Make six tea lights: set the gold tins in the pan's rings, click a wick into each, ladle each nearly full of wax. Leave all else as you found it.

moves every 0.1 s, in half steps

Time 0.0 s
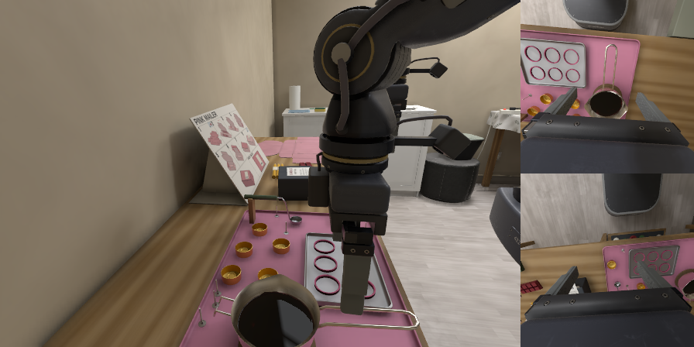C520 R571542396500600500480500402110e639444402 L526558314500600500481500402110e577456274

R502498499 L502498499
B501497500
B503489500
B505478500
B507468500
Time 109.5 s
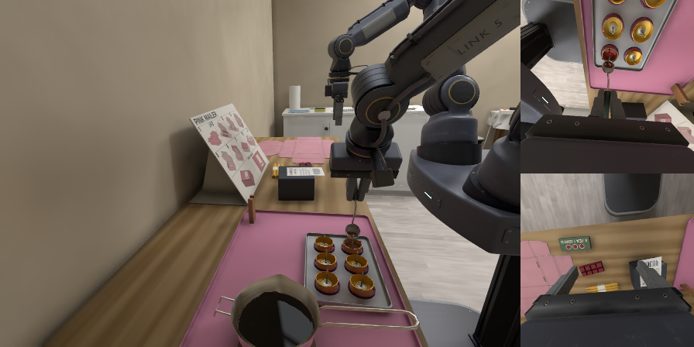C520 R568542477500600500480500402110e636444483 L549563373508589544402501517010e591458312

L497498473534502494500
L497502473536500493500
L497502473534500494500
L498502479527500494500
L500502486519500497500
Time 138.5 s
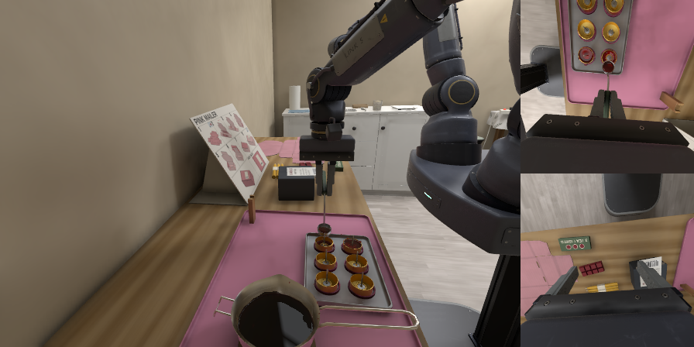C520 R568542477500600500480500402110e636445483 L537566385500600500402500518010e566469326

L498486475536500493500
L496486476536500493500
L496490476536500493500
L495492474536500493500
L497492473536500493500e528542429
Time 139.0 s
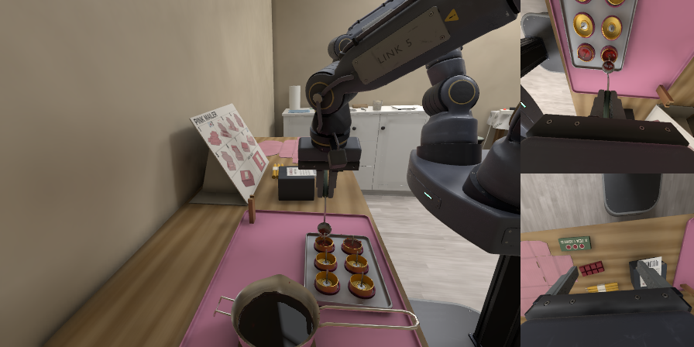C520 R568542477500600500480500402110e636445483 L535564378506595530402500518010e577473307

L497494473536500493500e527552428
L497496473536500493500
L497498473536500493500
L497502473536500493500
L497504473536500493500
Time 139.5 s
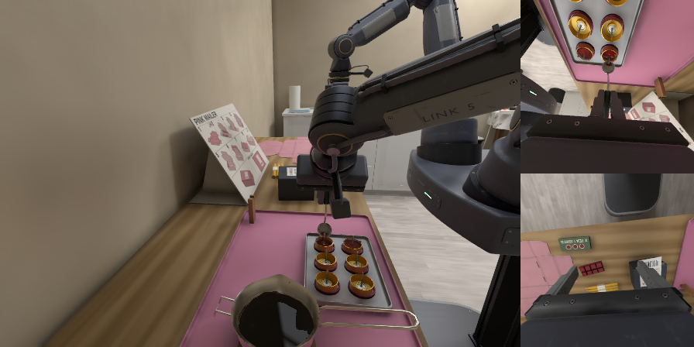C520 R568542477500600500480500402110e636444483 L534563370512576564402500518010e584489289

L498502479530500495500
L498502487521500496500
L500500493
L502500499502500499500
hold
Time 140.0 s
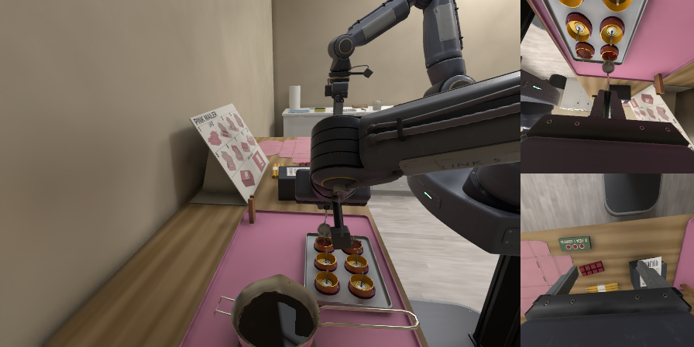C520 R568542477500600500480500402110e636444483 L533564367514567573402500518010e587499283

hold
hold
L503498501
L503494505494500502500
L505488511485500503500
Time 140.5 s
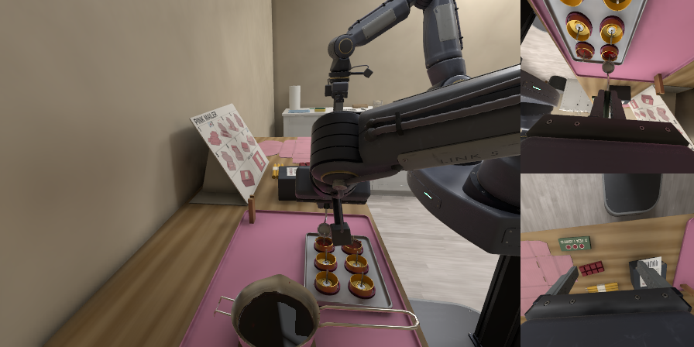C520 R568542477500600500480500402110e636444483 L534563368513569571402500518010e587498284

L506482520474500505500
L506478524468500506500
L505472523467500508500
L502462513471500507500
L489462490474500505500
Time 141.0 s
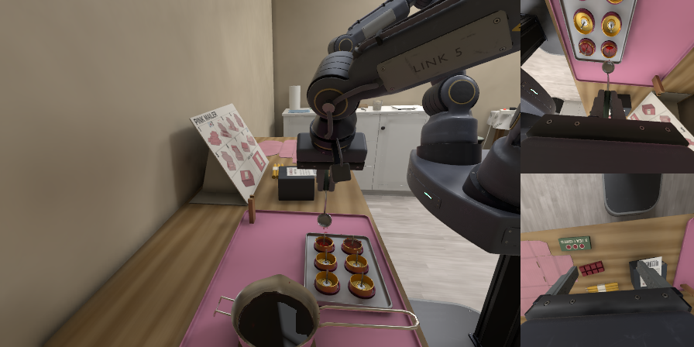C520 R568542477500600500480500402110e636444483 L534556372509587549402500518010e585479295

L474470460473500506500
L462482439470500505500
L456490429468500506500e492486517
L456494429468500506500
L454496427468500506500
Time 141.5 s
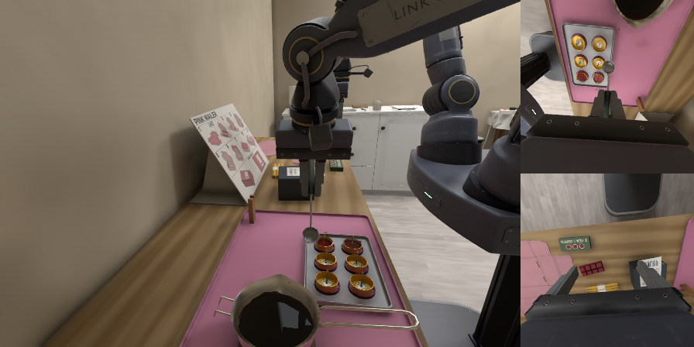C520 R568542477500600500480500402110e636444483 L523552355504597522402500518010e584472301

L455498424471500507500
L453500421474500505500
L452502416481500503500
L452504412488500503500
L460514421e487530484
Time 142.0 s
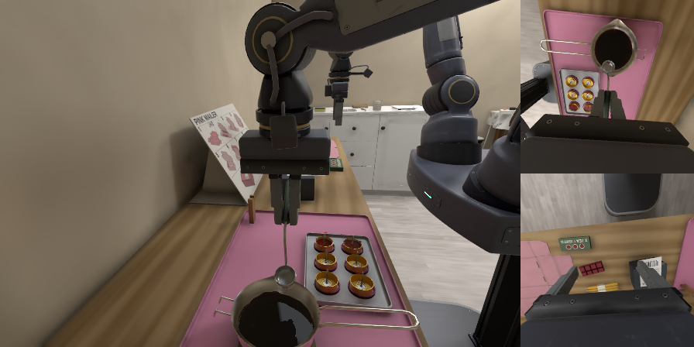C520 R568542477500600500480500402110e636444483 L509553332501600505402500518010e580473303

L472532442497500502500e483534485
L482550466496500501500e481532489
L491562487494500502500e481530493
L499558498
L502544503
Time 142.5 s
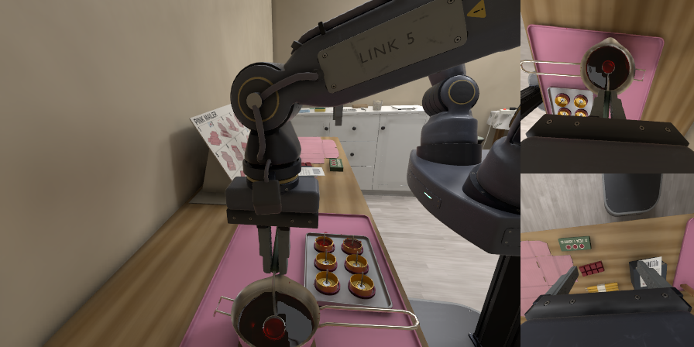C520 R568542477500600500480500402110e636445483 L506567325501600501402500518010e575482300

L502524503
hold
L503496501498500501500
L503488501
L503478501
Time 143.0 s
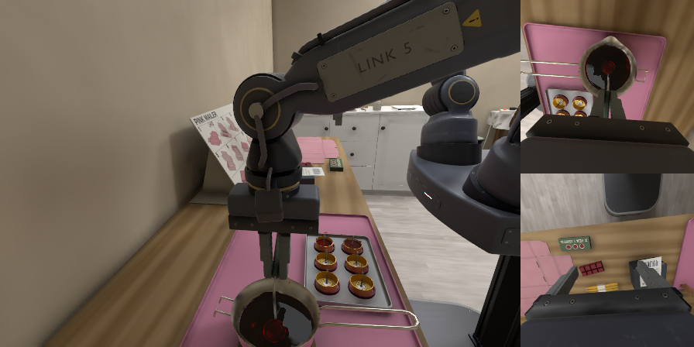C520 R568542477500600500480500402110e636445483 L506568326500600501402500518010e575483300

L502468499
L501464502
L504464507496500501500
L507470514488500503500
L512478526479500504500
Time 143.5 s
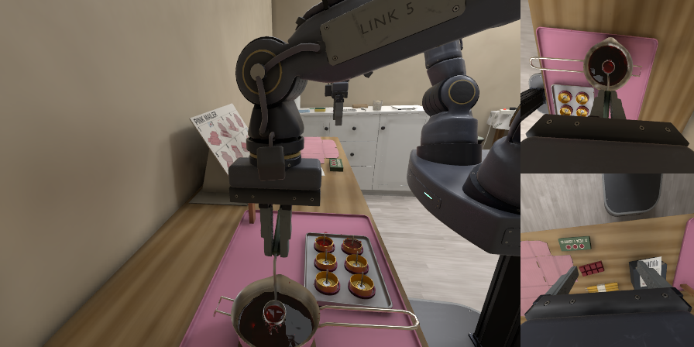C520 R568542477500600500480500402110e636445483 L507560328499600494402500518010e577477303

L514482532472500504500
L513486530470500505500
L511488524476500506500
L507492514485500503500
L505496508493500500500
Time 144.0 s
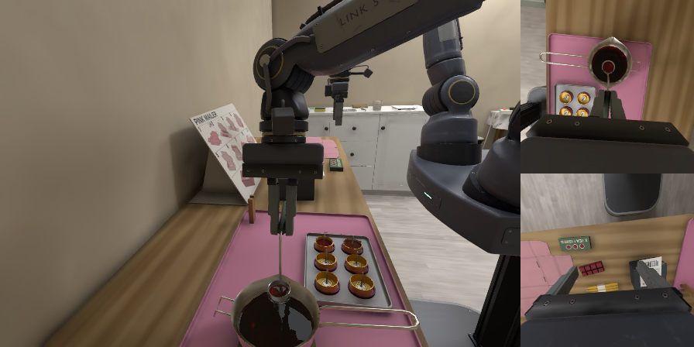C520 R568542477500600500480500402110e636445483 L509557334495596474402500518010e574471311

hold
hold
hold
hold
hold
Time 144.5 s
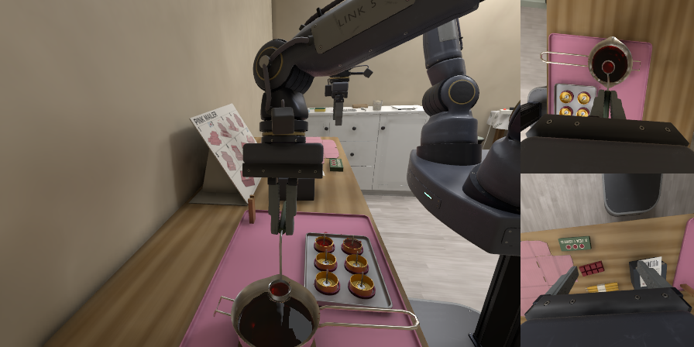C520 R568542477500600500480500402110e636445483 L509558334495596473402500518010e574471312

L503498501498500501500
hold
hold
hold
hold
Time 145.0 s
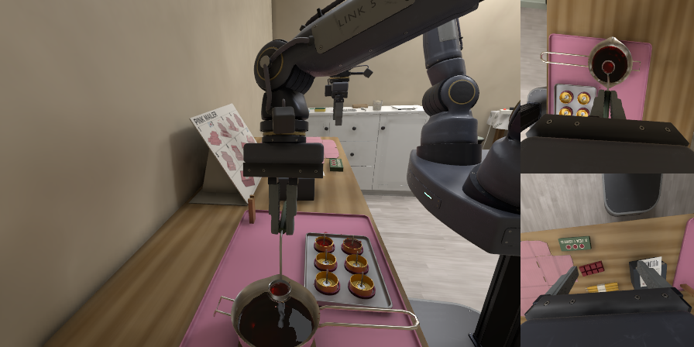C520 R568542477500600500480500402110e636445483 L509557334495596473402500518010e574471312

hold
hold
hold
hold
L501498502
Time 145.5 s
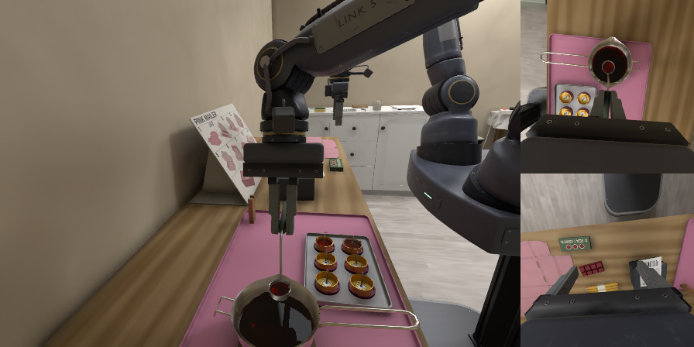C520 R568542477500600500480500402110e636445483 L509557334495596473402500518010e574471312

L505498508
L511498517e499502498
L519498533
L528498546503500501500
L536498562
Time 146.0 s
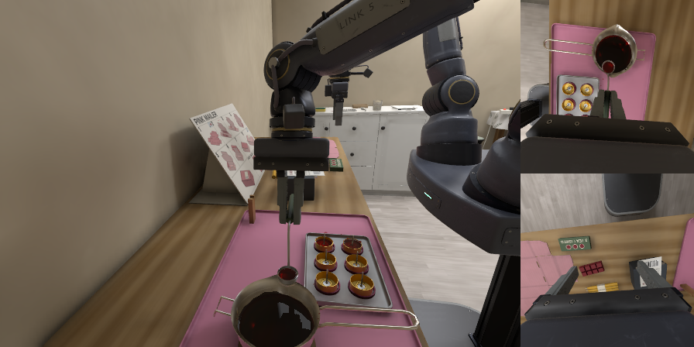C520 R568542477500600500480500402110e636444483 L514557343495596473402500518010e573470313

L541502574
L543506577502500499500
L543510577e479504523
L543510577e476508525
L543510577502500499500
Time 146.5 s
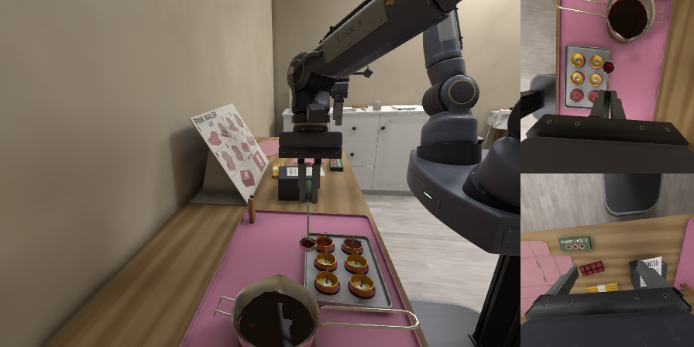C520 R568542477500600500480500402110e636444483 L525560364495597474402500518010e569470320

L544510579
L544510579503500501500
L541510574
L541510569503500498500e472514538
L531514551508500497500
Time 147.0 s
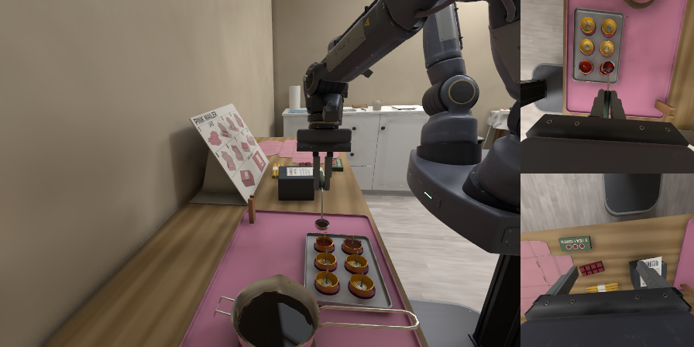C520 R568542477500600500480500402110e636444483 L536563385496597477402500518010e562471331

L520518530513500498500
L510518508519500497500
L502516492526500495500
L497504481532500494500
L497492478536500493500
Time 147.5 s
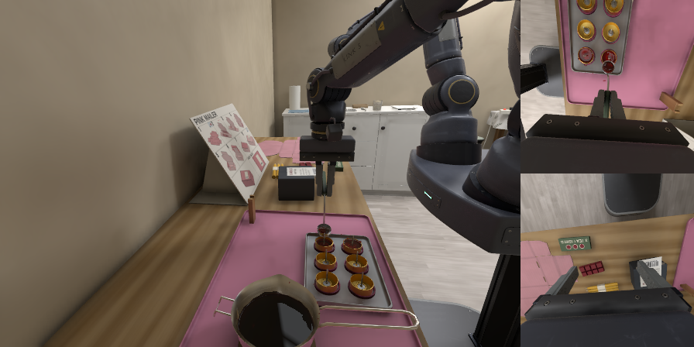C520 R568542477500600500480500402110e636444483 L537567385499600496402500518010e564473323

L497486478536500493500
L496486476536500493500e539520424
L497488473536500493500e538530423
L497490473536500493500
L495492474536500493500
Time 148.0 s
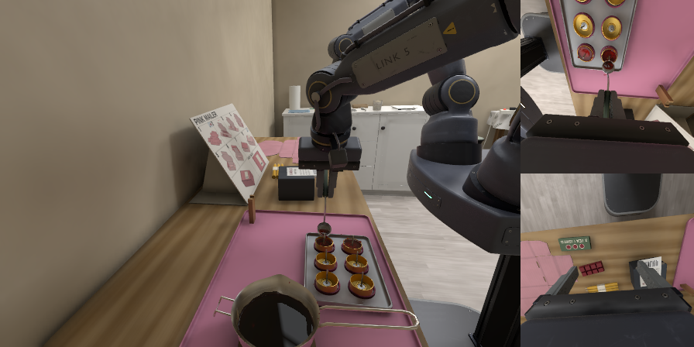C520 R568542477500600500480500402110e636444483 L535563378506594533402500518010e576479302

L495496474536500493500
L497498473538500492500
L499498472538500492500
L496500472536500493500
L497502473534500494500
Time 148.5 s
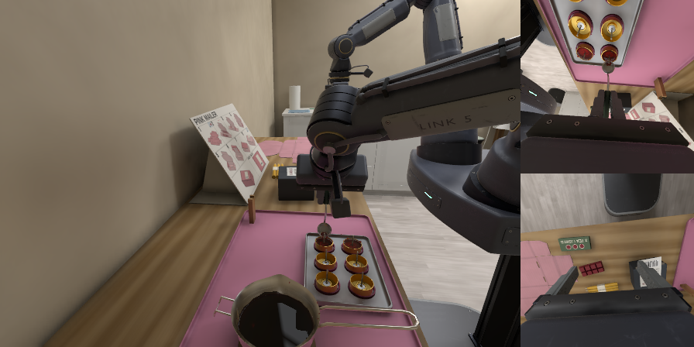C520 R568542477500600500480500402110e636444483 L534563371511579561402500518010e584495286

L498504479530500495500
L498502487521500496500
L500500493511500498500
hold
hold
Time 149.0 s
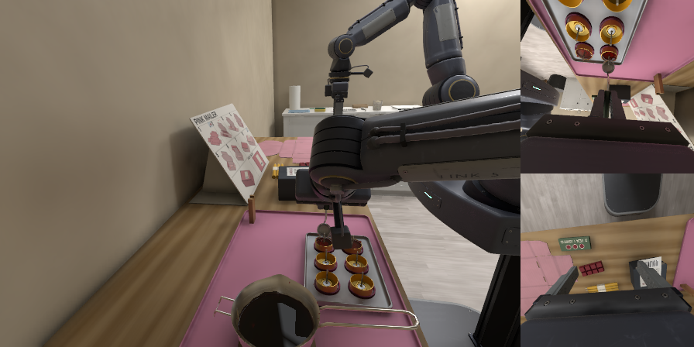C520 R568542477500600500480500402110e636444483 L533564367513567573402500518010e588506281

hold
hold
L502500503
hold
hold
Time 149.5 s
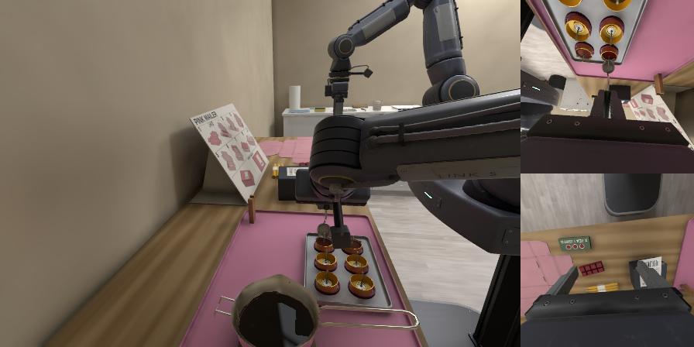C520 R568542477500600500480500402110e636444483 L533564368513567573402500518010e588506281

hold
L504492509489500502500
L505484516479500504500
L506478524470500505500e481432534
L506476524467500508500
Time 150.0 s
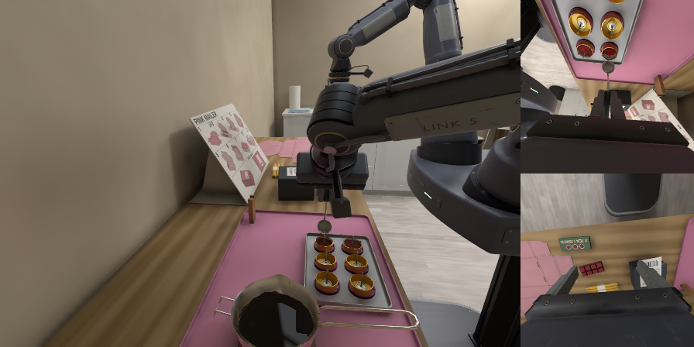C520 R568542477500600500480500402110e636444483 L534561371512577563402500518010e585496285

L503466519468500506500
L498458504473500506500
L481464474473500506500
L465476447472500504500
L458486432470500505500
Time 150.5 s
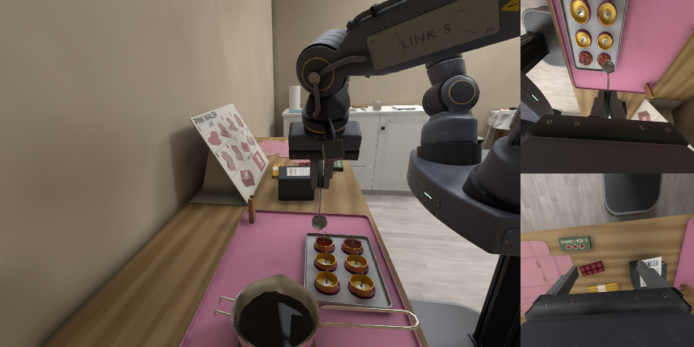C520 R568542477500600500480500402110e636445483 L529553365507593537402500518010e584480295

L454492427468500506500
L456496426468500506500
L456498426468500506500e485494514
L455498424473500506500
L452500419477500505500
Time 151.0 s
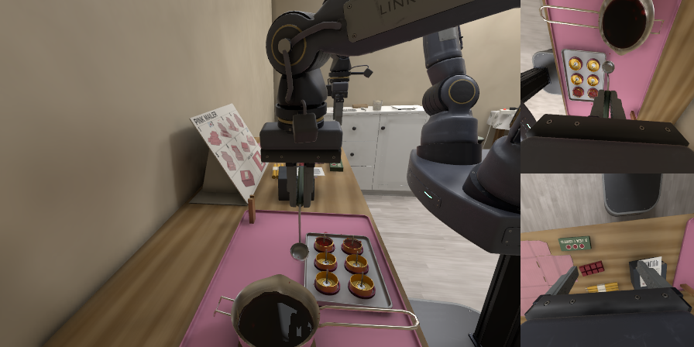C520 R568542477500600500480500402110e636444483 L516552344502600510402500518010e581476300

L451502415485500503500
L454506415492500503500
L466524429494500502500
L477544450e484536487
L487558477497500502500e482538488
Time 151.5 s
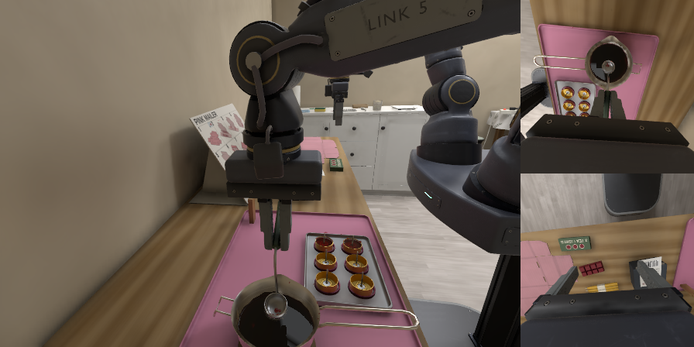C520 R568542477500600500480500402110e636444483 L506559326501600503402500518010e578482298

L496562493497500502500
L501550502497500502500
L504534502
L504516502
hold
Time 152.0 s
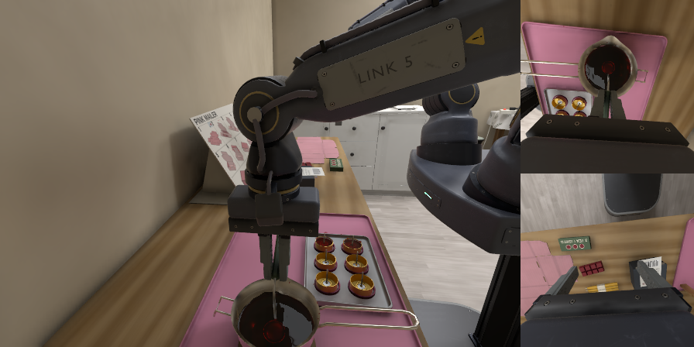C520 R568542477500600500480500402110e636444483 L506570326500600501402500518010e575487297

L503492501
L503484501
L501474502
L501466502
L504462502496500501500
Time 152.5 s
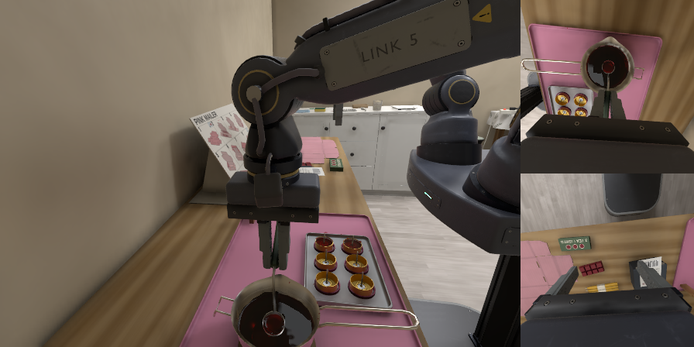C520 R568542477500600500480500402110e636444483 L506565326500600501402500518010e576485297

L507466507491500501500
L512474518483500504500
L515480526474500505500e494472528
L517484530470500505500e489476531
L516488525473500506500
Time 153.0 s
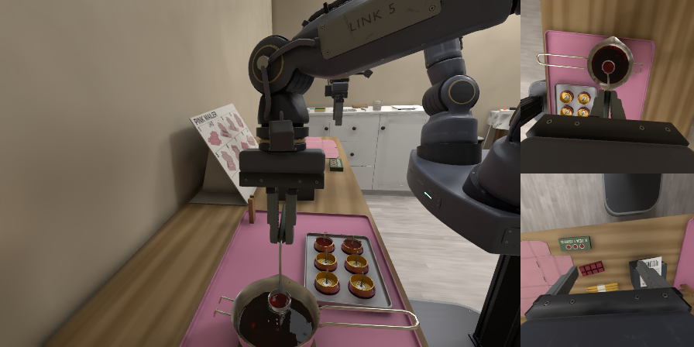C520 R568542477500600500480500402110e636444483 L509559331497599483402500518010e575478303

L512490518479500504500
L509494511489500502500
L506496506496500501500
L503498501
hold
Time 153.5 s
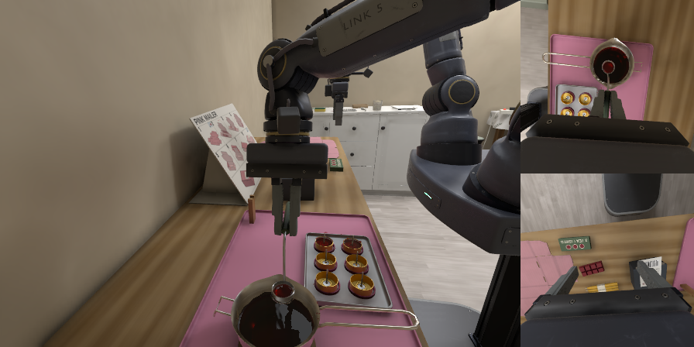C520 R568542477500600500480500402110e636444483 L510557333495596473402500518010e574475307

hold
hold
hold
hold
hold
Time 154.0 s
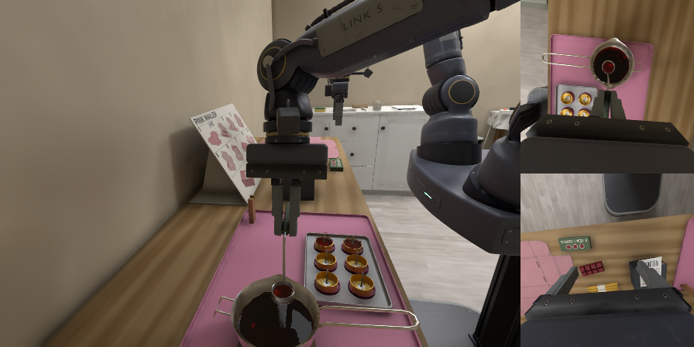C520 R568542477500600500480500402110e636444483 L510558333495596473402500518010e574475307

hold
hold
hold
L509498506
L516498513
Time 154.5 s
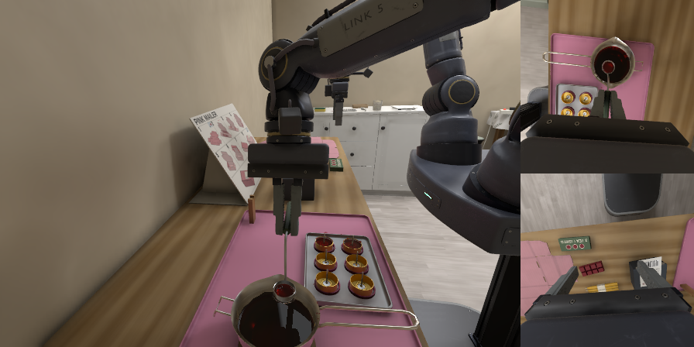C520 R568542477500600500480500402110e636444483 L511558334495596473402500518010e574475307

L527498523
L539498534
L550498546
L558500555502500499500
L563506559e502490511
